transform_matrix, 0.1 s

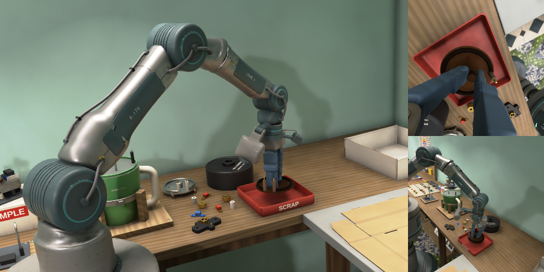R 549 -377 61, -9 3 -100, -95 29 10, 17. Camera -866 -457 681, 93 17 -31, 15 -98 -10
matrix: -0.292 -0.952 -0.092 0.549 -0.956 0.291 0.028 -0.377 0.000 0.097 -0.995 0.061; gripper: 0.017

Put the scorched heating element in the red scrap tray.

matrix: -0.292 -0.952 -0.092 0.549 -0.956 0.291 0.028 -0.377 0.000 0.096 -0.995 0.058; gripper: 0.000
